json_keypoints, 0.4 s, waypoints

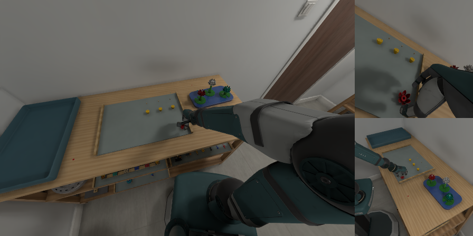R 405 182 49, -3 17 -99, 98 20 0, 32, tips 15 14 124, 15 79 126, 7 43 74. Camera 13 180 616, 60 6 -80, 10 -99 0
{"arm": {"points": [409.2, 161.8, 167.5, 379.7, 176.7, 49.2, 431.0, 187.2, 49.3], "thumb": [15.2, 14.0, 124.5], "index": [14.9, 79.2, 125.8], "middle": [6.6, 43.4, 73.8]}}

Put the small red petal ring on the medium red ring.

{"arm": {"points": [408.4, 166.9, 140.9, 384.9, 182.8, 22.7, 423.8, 191.0, 22.7], "thumb": [15.3, 22.5, 124.5], "index": [14.9, 65.9, 125.9], "middle": [6.6, 43.4, 73.9]}}
